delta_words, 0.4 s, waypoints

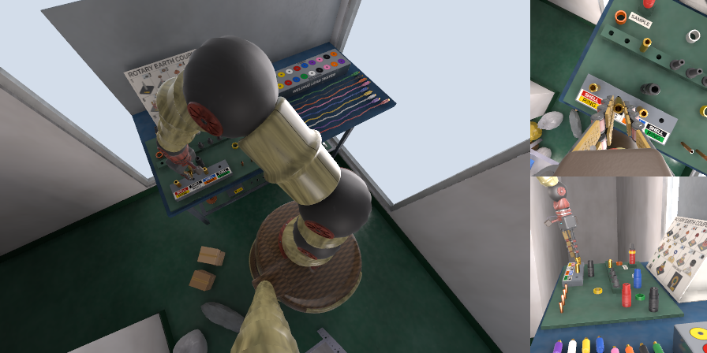R -317 760 364, -17 98 11, 52 0 85, 18. Camera 1735, 0 91 42, 100 0 0

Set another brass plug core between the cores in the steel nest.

R right 1 down 14 near 1 tipaway 0 close 9
